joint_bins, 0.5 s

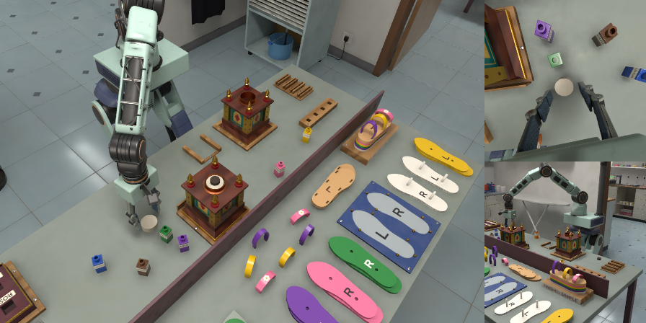R joints 23 50 -22 86 23 48 -61, 477 -347 846, 0 0 -100, 13 -99 0, 64. Torso joints 354. Base. Camera 1031 -617 1746, -41 52 -75, 73 68 6

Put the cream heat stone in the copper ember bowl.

129 136 132 129 130 118 127 118 128 128 128 128
